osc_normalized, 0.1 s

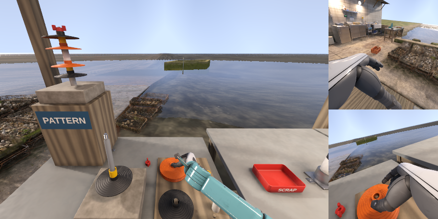R 676 -237 100, 68 41 -61, 51 -86 0, 35, tips 15 12 124, 15 81 125, 7 43 74. L 379 423 417, 59 39 -70, 55 -83 0, 96, tips 15 12 123, 21 -106 124, 4 -106 125. Base. Head -16 23. Camera 183 -26 604, 89 -25 -39, -27 -96 0

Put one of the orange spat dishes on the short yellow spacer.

[0.000, -0.022, -0.031, 0.000, 0.000, 0.000, 0.26, 0.000, 0.000, 0.000, 0.000, 0.000, 0.000, 0.000, 0.000, 0.000, 0.000, 0.000, 0.000, 0.000, 0.000, 0.000, -1.00, 0.000, 0.000, 0.000, 0.000, 0.000, 0.000, 0.000, 0.000, 0.000, 0.000, 0.000, 0.000, 0.000, 0.000]
